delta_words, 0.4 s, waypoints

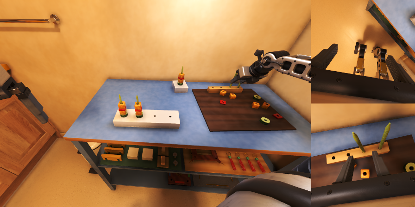R 445 336 578, -1 79 61, 100 0 2, 41. L -310 202 160, 0 100 0, 90 0 44, 110. Camera 1256, 0 65 76, 100 0 0

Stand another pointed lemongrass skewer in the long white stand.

R left 1 down 24 away 21 close 6 L right 0
